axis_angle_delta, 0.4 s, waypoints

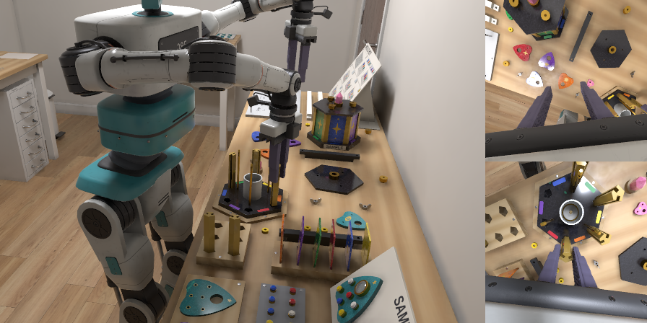R 417 21 117, 0 0 -100, 27 96 0, 25. L 350 390 287, -1 0 -100, 69 -72 0, 61. Base. Camera 691 -968 683, -31 83 -46, 93 37 4

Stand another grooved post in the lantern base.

right position: 0.0 0.0 -1.1; gripper: 1.9
left position: 0.0 0.0 0.0
